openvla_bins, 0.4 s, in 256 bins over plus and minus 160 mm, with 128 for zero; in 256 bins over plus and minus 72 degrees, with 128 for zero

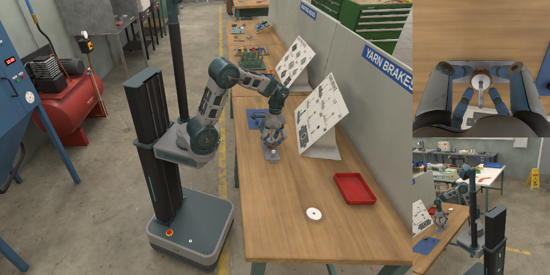R 323 8 1228, 4 79 61, 73 -44 52, 56, tips 0 -38 157, 37 0 157, 0 37 158, -38 0 158. Base. Camera 827, -4 -79 -61

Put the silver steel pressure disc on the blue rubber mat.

128 128 128 128 128 128 71 128 133 128 123 128 128 128 123 128 133 128 128 128 128 128
